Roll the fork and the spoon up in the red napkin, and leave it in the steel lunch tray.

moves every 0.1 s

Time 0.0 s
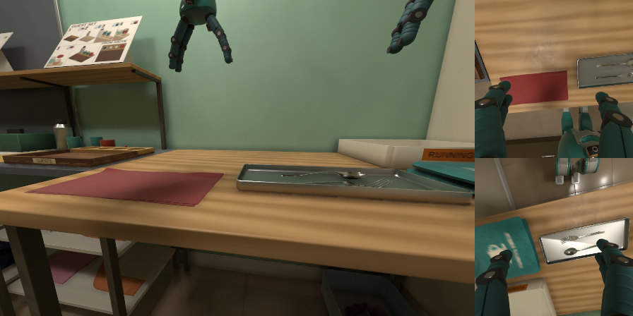C510 R571470305500600501405500532127t500425646i512574647m488574647e616429247 L475460358500600500595500468126t500575645i512426647m488426647e421424312

hold
B499503503
B497509511
B494517521
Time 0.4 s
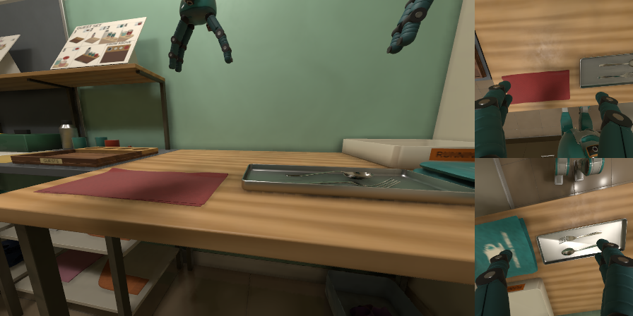C510 R572471305499600501405499532127t500425646i512574647m488574647e616429246 L475460358500600500595500468126t500575645i512426647m488426647e422424312

B492524529
B491528533
B490529534
B491526532
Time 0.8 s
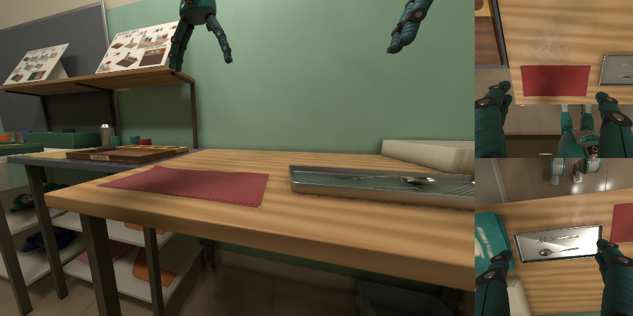C510 R571470305500600500405500531127t500425646i512574647m488574647e618429245 L475460358500600500595499468126t500575645i512426647m488426647e424424312

B493521525
B496513515
hold
hold
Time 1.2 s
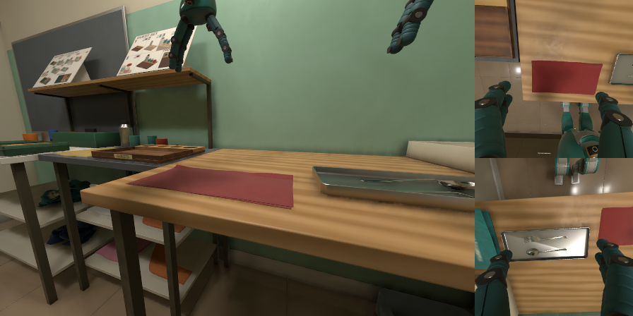C510 R571470305500600501405500532127t500425646i512574647m488574647e616429247 L475460358501600500595499468126t500575645i512426647m488426647e421424312

hold
hold
hold
hold
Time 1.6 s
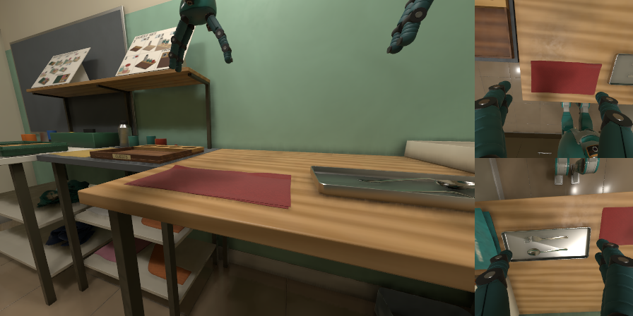C510 R571470305500600501405500532127t500425646i512574647m488574647e616429247 L475460358500600500595500468126t500575645i512426647m488426647e421424312

hold
hold
hold
hold
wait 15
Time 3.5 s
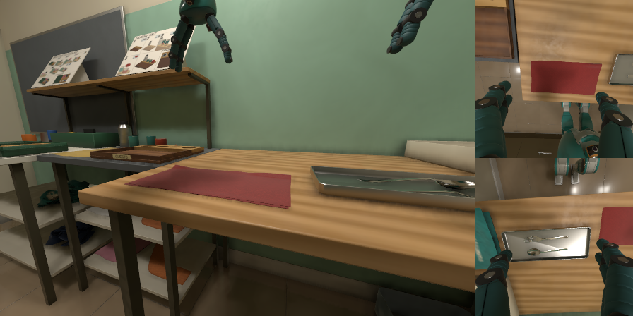C510 R571470305500600501405500532127t500425646i512574647m488574647e616429247 L475460358500600500595500468126t500575645i512426647m488426647e421424312

R502506501499494501500t500501500i500499500m500499500 L496506498500494500500t500498500i500502500m500502500
R504512503499488501500t500510500i500490500m500490500 L492511497500488500500t500490500i500510500m500510500
R505514503499485501500t500512500i500488500m500488500 L491513497500485500500t500488500i500512500m500512500
R504514503499485501500t500511500i500489500m500489500 L491513497500485500500t500489500i500511500m500511500
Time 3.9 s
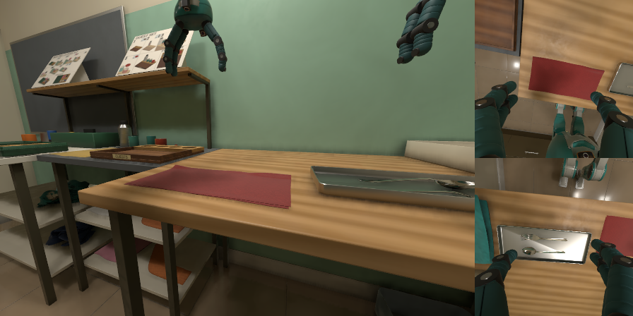C510 R573475306498600499401499515112t500435646i512563647m488563647e617431248 L472464356500600500599500485111t500565646i512436647m488436647e417425311

R504514503499485502500t500508499i500490499m500490499 L491513496500485500500t500492500i500511500m500511500
R504514503498485502500t500507500i500489500m500489500 L491513497500485500500t500493500i500511500m500511500
R505514503498486501500t500506500i500489500m500489500 L491513497500485500500t500494500i500511500m500511500
R505514503499485501500t500506500i500488500m500488500 L491514496500485500500t500494500i500511500m500511500
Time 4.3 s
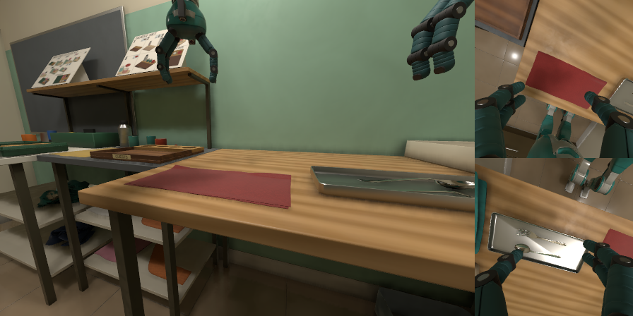C510 R575481308497600496400497492092t500443646i512551647m488551647e618435249 L468470355500600500600500508091t500557646i512449647m488449647e412427310

R504514503499485501500t500507500i500489497m500489497e502505501 L491513496500486500500t500494499i500511496m500511496
R504514503499486501500t500507500i500489493m500489493e501504502 L491513496500486500500t500493500i500511493m500511493
R504513503499486502500t500508499i500488486m500488486 L491513497500485500500t500492500i500512487m500512487e488510499
R505514503499485502500t500509497i500488486m500488486 L491513497500485500500t500491497i500512487m500512487e489509499
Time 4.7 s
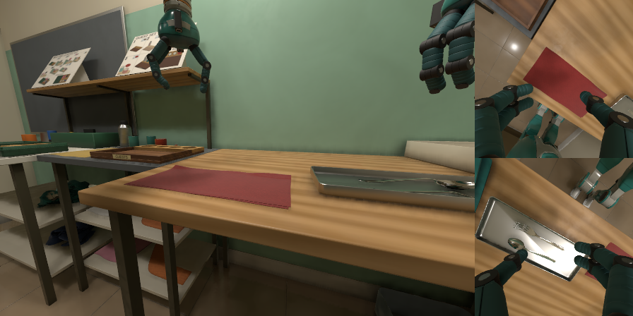C510 R577487309496600493405494470068t500451645i512536637m488536637e619438250 L464476353500600500595500530067t500549646i512464638m488464638e407430309

R505514503499485501500t500509494i500489490m500489490 L491513497499486500500t500491494i500511490m500511490
R504514503499486501500t500509491i500489496m500489496 L491512496500486500500t500491490i500511495m500511495
R504514503498486501500t500511487i500490499m500490499 L491513496500485500500t500489488i500510499m500510499
R504514503498485501500t500511489i500488500m500488500 L491513497500485500500t500489489i500505500m500505500
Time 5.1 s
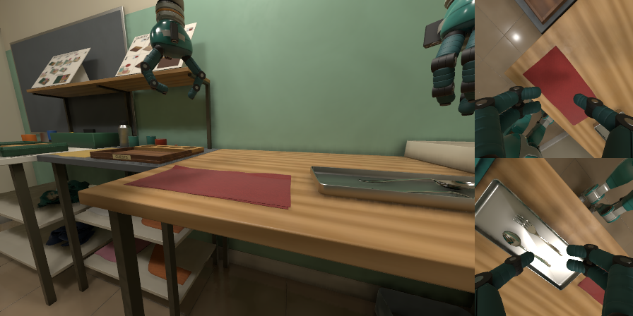C510 R579494310496599490414491450042t500465634i512523631m488523631e620442252 L460482352500600500587500550042t500535635i512476631m488476631e402433307

R504514503499485502500t500509493i500495500m500495500 L491514497500485500500t500491493i500505500m500505500
R505514503499486502500t500507497i500495500m500495500 L491513496500486500500t500493497i500504500m500504500
R505513503499486501500t500506500i500497500m500497500 L491513496500486500500t500494499
R504514503499485501500t500505500 L491513497500485500500t500495500e490510497
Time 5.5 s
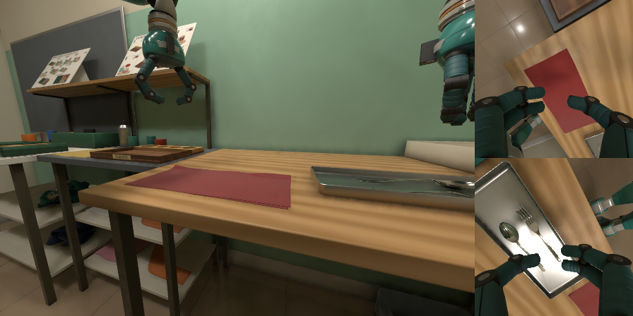C510 R581500311496599488427489433027t500474630i512517631m488517631e620445254 L456488350500600500573500568029t500526629i512480631m488480631e398435305

R504514504499485501500t500508500e499505504 L491513497500485500500
R504514504499485501500e499505504 L491513496500485500500t500495499i500502499m500502499
R504513503499485501500t500506500e499505504 L491513496500486500500t500497500i500500499m500500499
R505514502498486501500t500499500 L491513496500486500500t500498499i500502499m500502499
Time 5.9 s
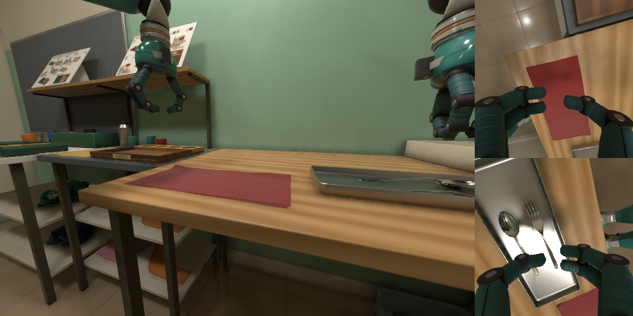C510 R583505313498599485444486418019t500481630i512516631m488516631e619448256 L453493349500600500557500582023t500522629i512482630m488482630e394439304

R505514503498486502500t500501499i500498499m500498499 L491513497500485500500t500496498i500504498m500504498
R504514503499485502500t500502500i500500499m500499500 L491513497500485500500t500499500i500501500m500501500
R504514503499485501500t500503499i500498499m500498499 L491513496500485500500t500499501i500498501m500498501
R504513503499487501500t500502500i500501500m500501500 L492512496500487500500
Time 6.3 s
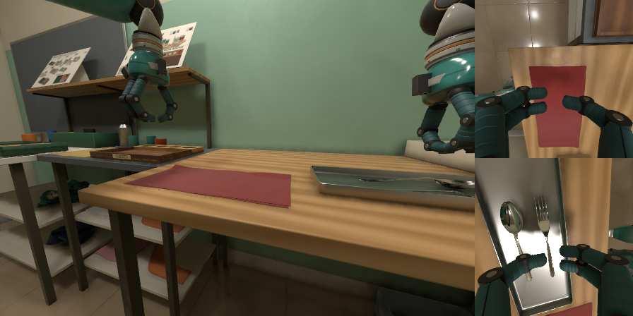C510 R584512314499598482464483408016t500482629i512515630m488515630e619451258 L449499347500600500536500593021t500520629i512482630m488482630e390441302

R502508502499492501500 L495508498500492500500
R501503500500497500500
hold
R500499500
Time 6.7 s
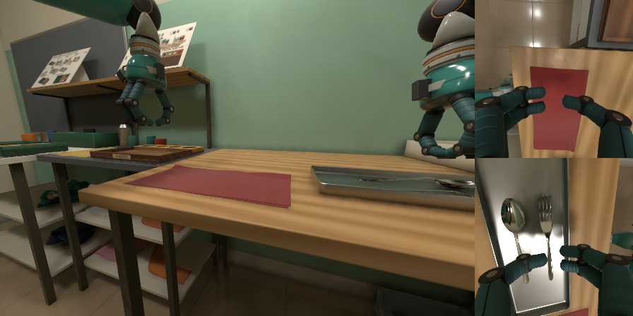C510 R585513314499598482469483407017t500482629i512516630m488516630e619452259 L448500347500600500532500595022t500520629i512481631m488481631e389442301

hold
hold
R499509501
R498518502
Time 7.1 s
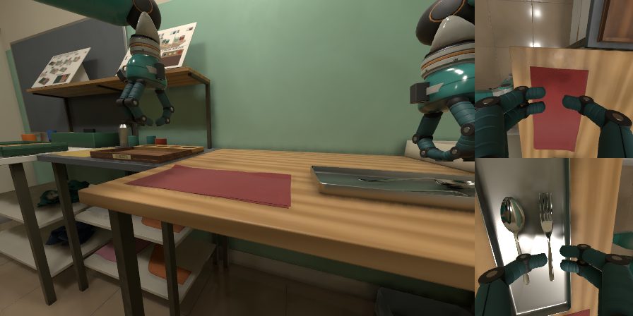C510 R585515315500598482468483407017t500482629i512516630m488516630e619453259 L448500347500600500532500595022t500520629i512481631m488481631e389442301

R498522502500499500500
R498522501e499505503
R499522500
R499520500
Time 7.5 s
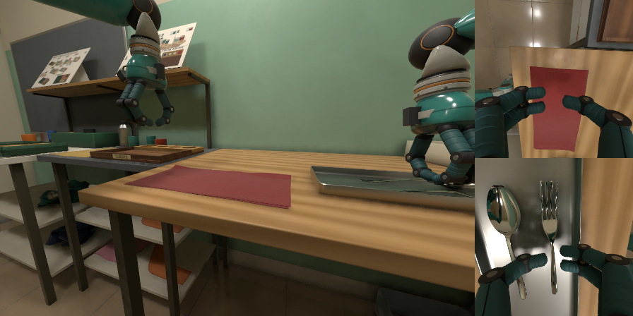C510 R584525315500598482469483406017t500482629i512516630m488516630e619456260 L448500347500600500532500595022t500520629i512481631m488481631e389442301

R500513500
hold
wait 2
R500501500
R500502500
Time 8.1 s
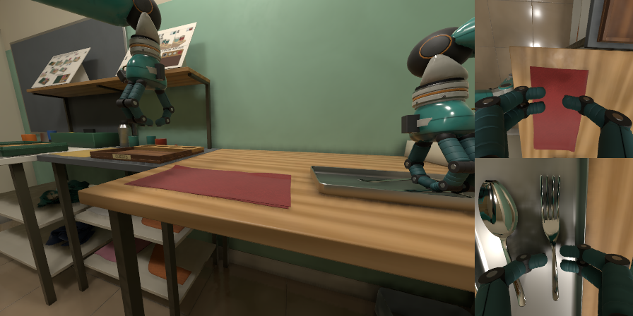C510 R584527315500598482469483406017t500482629i512516630m488516630e619458261 L448500347500600500532500595022t500520629i512481631m488481631e389442301

R500503500
R500504500
R500504500
R500503500
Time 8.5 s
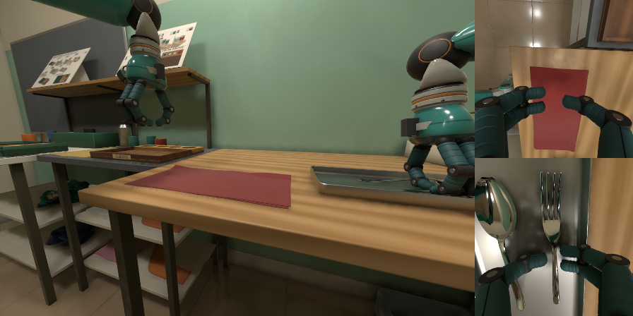C510 R584529315500598482469483406017t500482629i512516630m488516630e619459261 L448500347500600500532500595022t500520629i512481631m488481631e389442301

R500503500
R500503500
R500500500t500500501
hold
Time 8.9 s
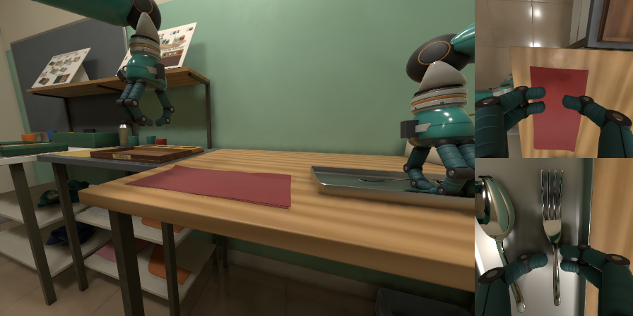C510 R584529315500598482469483406016t500483629i512516630m488516630e619459261 L448500347500600500532500595022t500520629i512481631m488481631e389442301

hold
Rt500500501
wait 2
R500499500
R500498500
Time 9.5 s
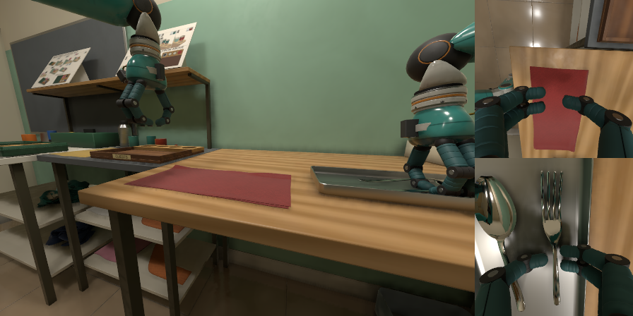C510 R584529315500598482469483406016t500483630i512516630m488516630e619459261 L448500347500600500532500595022t500520629i512481631m488481631e389442301

hold
R500499500
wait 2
Rt500504499i500496500m500496500
Rt500505499m500495500
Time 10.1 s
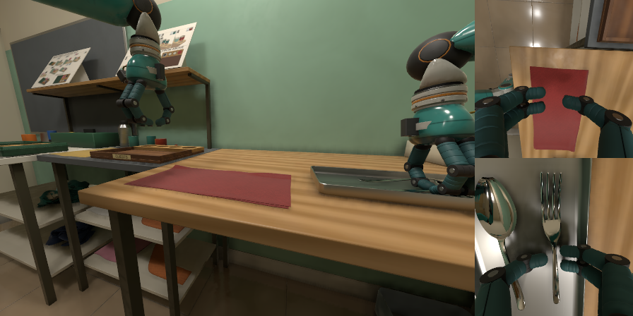C510 R584528315500598482469483406016t500483630i512516630m488516630e619459261 L448500347500600500532500595022t500520629i512481631m488481631e389442301

Ri500496500
Rt500504500i500496500m500495500
Ri500496500m500495500
Rt500503500i500496500m500495500
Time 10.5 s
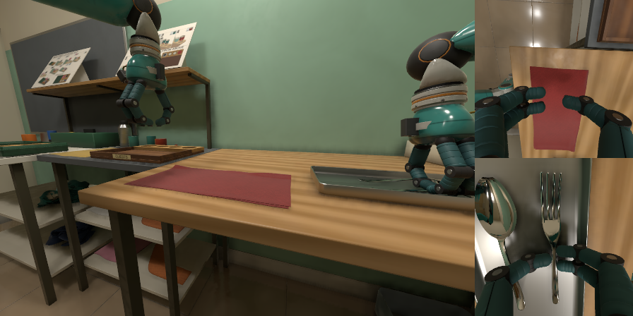C510 R584528315500598482469483406005t500489629i512511630m488510631e619459261 L448500347500600500532500595022t500520629i512481631m488481631e389442301

Rt500504500i500496500m500499500
Rt500499500i500498500m500501500
Rt500501499m500498499
Rt500502498i500498498m500496498
hold
Ri500498499
Rm500497499
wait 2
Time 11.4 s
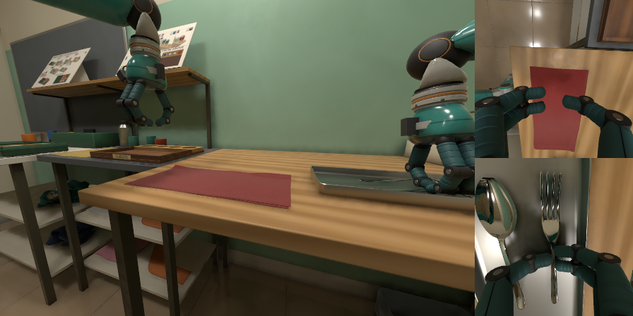C510 R584528315500598482469483406002t500490629i512508630m488508630e619459261 L448500347500600500532500595022t500520629i512481631m488481631e389442301

R500490500
R498478501
R488469503
R476468506501500500500t500503498i500498499
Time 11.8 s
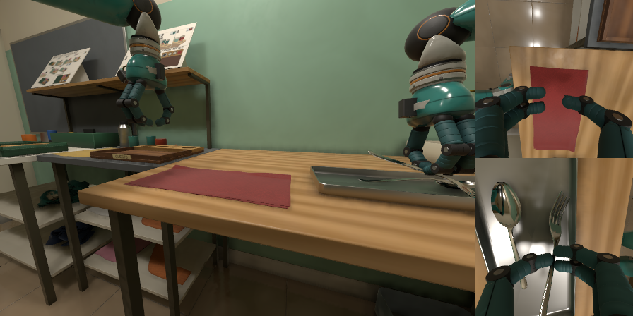C510 R580518316500598482469483406000t500490629i512507630m488507630e618456261 L448500347500600500532500595022t500520629i512481631m488481631e389442301

R463478509t500503499m500497499e482489518
R454492511502500499500e477492523
R449499512502501499500m500496498e473496526
R449500513502501499500i500499500
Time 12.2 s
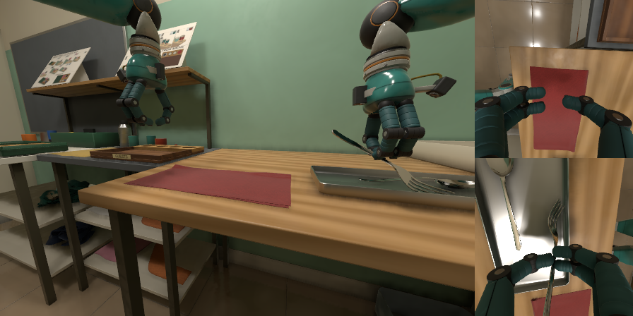C510 R560514321501599485468486406000t500492629i512506629m488507631e608452270 L448500347500600500532500595022t500520629i512481631m488481631e389442301

R449500513502500500500m500495497
R449500512502500500500t500502499i500499500m500496498
R449500512503500500500e464499523
R449500512503500499500t500503499i500499500e462497520
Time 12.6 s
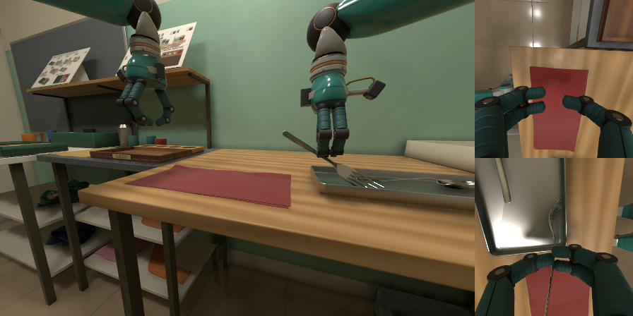C510 R538514326502599488468489406000t500492629i512505629m488506631e594453281 L448500347500600500532500595022t500520629i512481631m488481631e389442301

R449500512503500499500e459498519
R449500512e457501517
R450499512502500500500i500499500m500496498e456500514
R450501512503500500500
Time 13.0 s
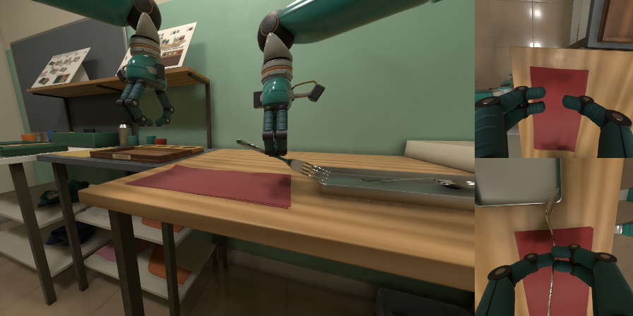C510 R516515332503600491468492405000t500492629i512504629m488506631e574453289 L448500347500600500532500595022t500520629i512481631m488481631e389442301

R449501513503500500500t500503498
R449504512
R450505512501500500500
R453506511e444508499
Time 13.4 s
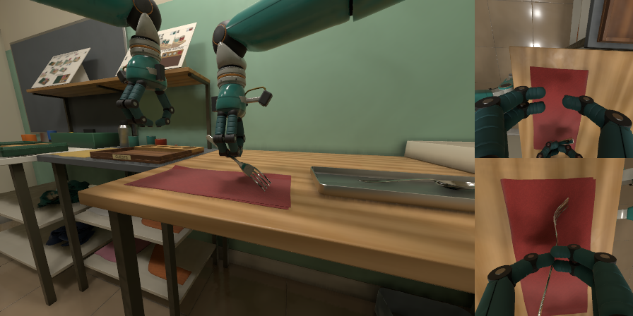C510 R494517337503600492468494405000t500492630i512504629m488506630e551457292 L448500347500600500532500595022t500520629i512481631m488481631e389442301

R463505509e452505495
R475503507e466506494
R487501504
hold
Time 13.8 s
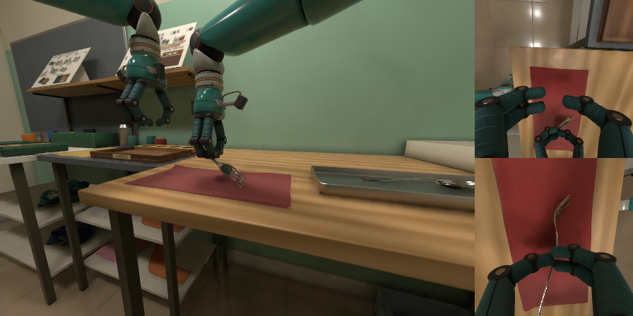C510 R485517339503600493468494405000t500492629i512504629m488506630e535459290 L448500347500600500532500595022t500520629i512481631m488481631e389442301

hold
hold
R501500500
R502500499 B500501500
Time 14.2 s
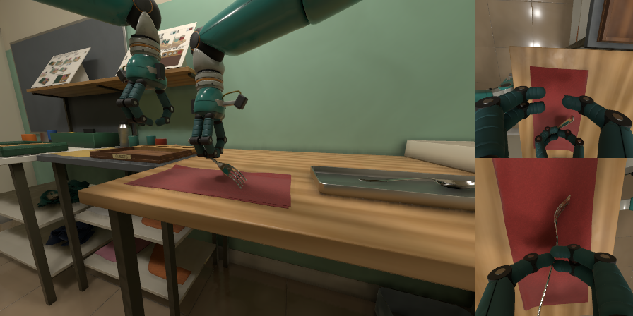C510 R485517339503600493468494405000t500492629i512504629m488506630e535459290 L448500347500600500532500595022t500520629i512481631m488481631e389442301

R503500499 B500503500
R504500499 B500505500
R505500498 B500506500
R507500497 B500508500
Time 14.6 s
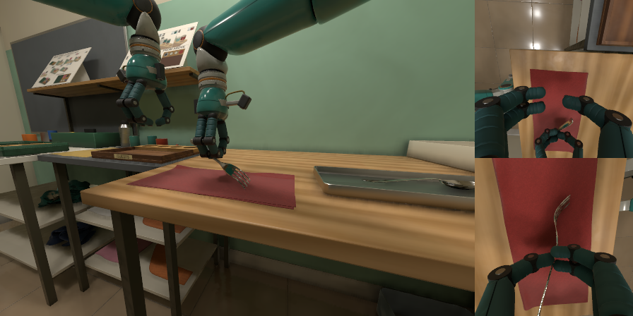C510 R487517338503600493468494405000t500492629i512504629m488506630e539458290 L448500347500600500532500595022t500520629i512481631m488481631e390442301

R509500497 B500509500
R510500497 B500510500
R510500497 B500511500
R512500496 B500513500
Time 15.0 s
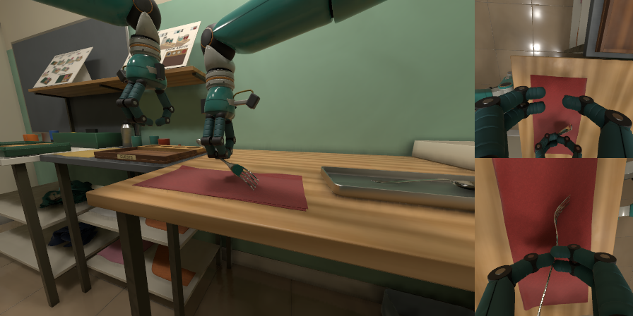C510 R491517337503600493468495405000t500492629i512504629m488506630e545457291 L448500347500600500532500595022t500520629i512481631m488481631e390442301

R513500496 B500514500
R513500496 B500514500
R514500495 B500515500
R515500495 B500516500
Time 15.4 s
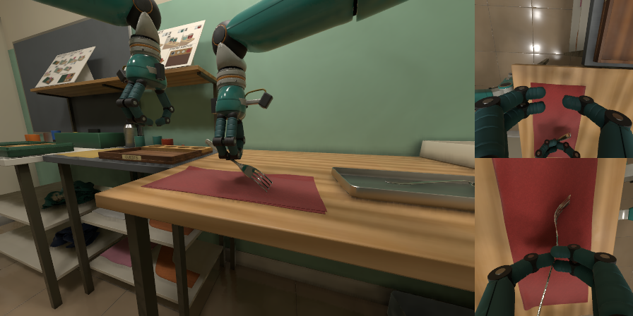C510 R497517335503600493468495405000t500492629i512504629m488506630e553456292 L448500347500600500532500595022t500520629i512481631m488481631e390442301

R515500495e518494498 B500516500
R515500495 B500516500
R515500495 B500516500
R516500494 B500517500
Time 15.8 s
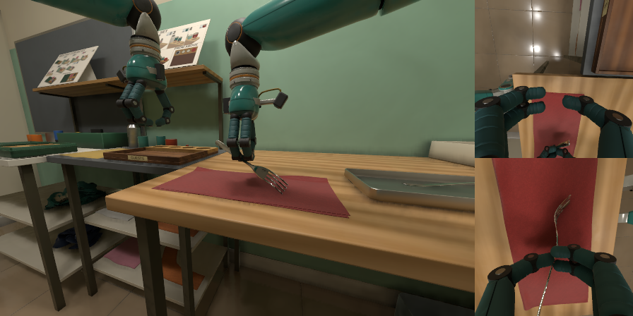C510 R504518333503600493468495405000t500492629i512504629m488506630e561455291 L448500347500600500532500595022t500520629i512481631m488481631e390442301

R515500495 B500517500
R515500495 B500516500
R515500495 B500515501
R515499495 B500515500
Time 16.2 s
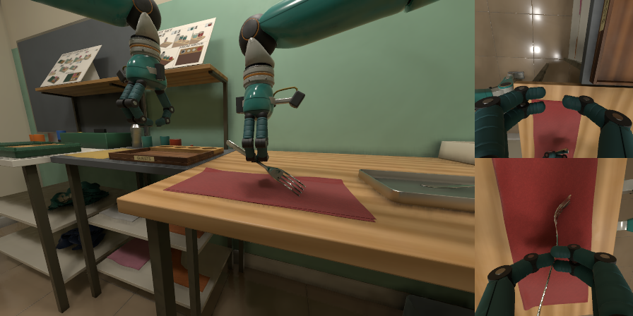C510 R511518331503600493468495405000t500492629i512504629m488506630e569454290 L448500347500600500532500595022t500520629i512481631m488481631e390442301

R513500495 B500515500
R512500496 B500514500
R511500496 B500512500
R511500496e509495497 B500511500
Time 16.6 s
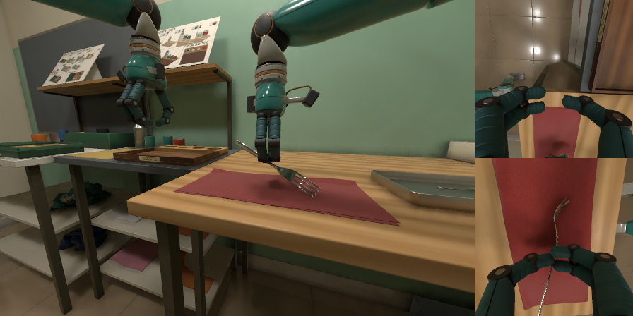C510 R516518329503600493468495405000t500492629i512504629m488506631e575454289 L448500347500600500532500595022t500520629i512481631m488481631e390442301

R510500497 B500510500
R508499498 B500509500
R507501498 B500508500
R506500498 B500506500
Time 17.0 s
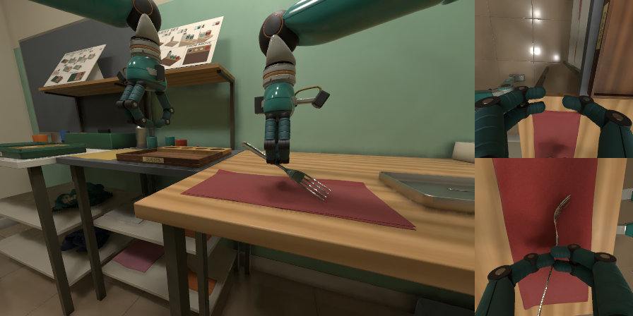C510 R519518328503600493468495405000t500492629i512504629m488506631e578453288 L448501347500600500532500595022t500520629i512481631m488481631e389442301

R504500498 B500504500
B500503500
R502500500
R501500500
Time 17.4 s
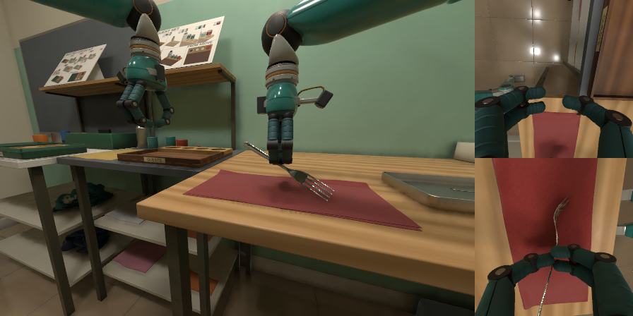C510 R520518327503600493468494405000t500492629i512504629m488506631e579453288 L448501347500600500532500595022t500520629i512481631m488481631e389442301

hold
hold
hold
R499502500497498499500
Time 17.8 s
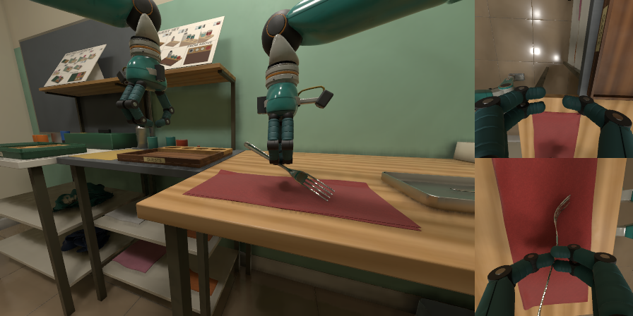C510 R520518327503600493468494405000t500492629i512504629m488506631e579454288 L448501347500600500532500595022t500520629i512481631m488481631e389442301

R498504499495497497500
R497506498493496496500
R497507498492494496500
R497508498490494495500
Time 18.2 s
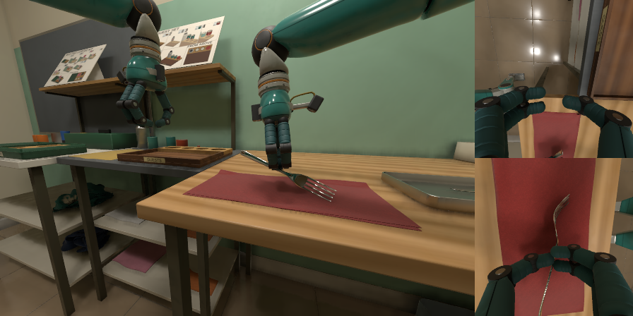C510 R519521326510598482475485404000t500492629i512504629m488506631e573456290 L448501347500600500532500595022t500520629i512481631m488481631e389442301

R497507498490494495500
R496506498490494495500
R497506498490494495500
R497507498491494495500
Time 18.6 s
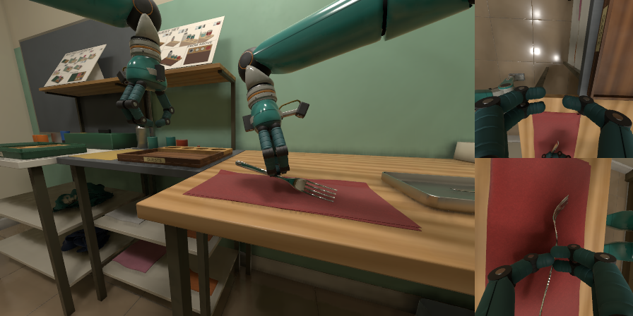C510 R518524325519593468482472406000t500492629i512504629m488506631e562461292 L448501347500600500532500595022t500520629i512481631m488481631e389442301

R497508499492494495500
R497508499493495496500
R498507499495496497500
R499505499497498498500
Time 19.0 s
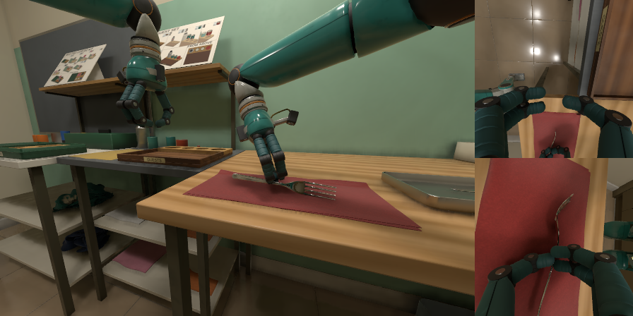C510 R517527324526588461487464408000t500492629i512504629m488506631e552465293 L448501347500600500532500595022t500520629i512481631m488481631e389442301

R500504500498499499500
R500503500
R500502500
hold
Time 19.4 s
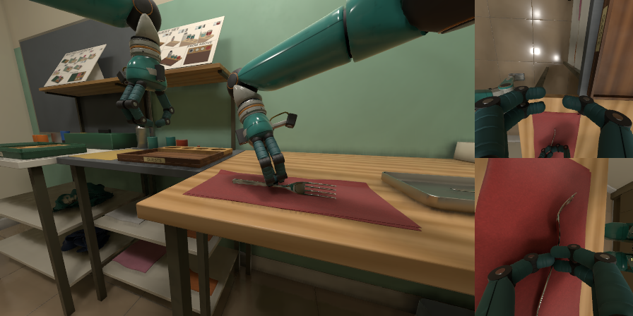C510 R517528324527588460487462408000t500492629i512504629m488506631e551466293 L448501347500600500532500595022t500520629i512481631m488481631e389442301

hold
hold
R501500502503500500500t500502499m500498499
R501500504505500499500t500501500m500499500
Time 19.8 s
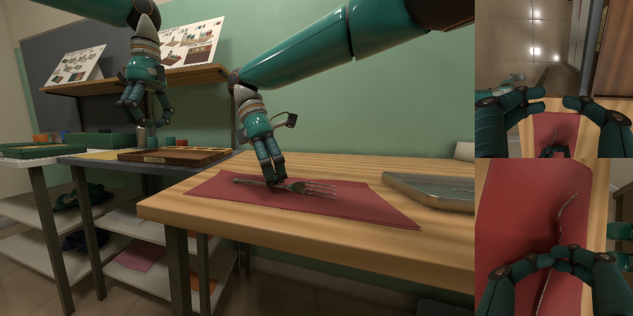C510 R518528325527589463487465407000t500492629i512504629m488506631e552466293 L448501347500600500532500595022t500520629i512481631m488481631e389442301

R502499505508501500500t500498500i500502500m500502500
R502499505512502501500t500497500i500503500m500503500e517487500
R503499505513503502500t500495500i500505500m500505500e520485499
R503499504512503504500t500492500i500510501m500508500
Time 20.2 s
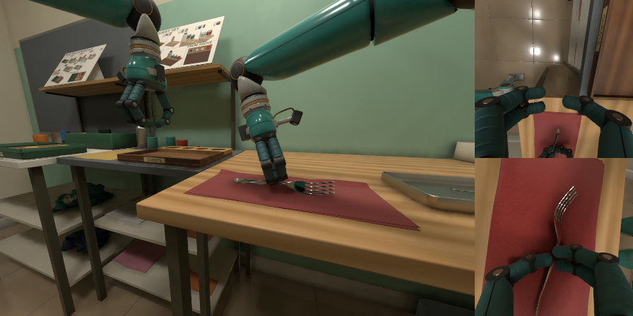C510 R518528327525594477484481403003t500489629i512507629m488510631e558461292 L448501347500600500532500595022t500520629i512481631m488481631e389442301

R502498503512504506500m500507500
R502495503511506507500i500507501
R502491501509507507500
R501487500508507508500
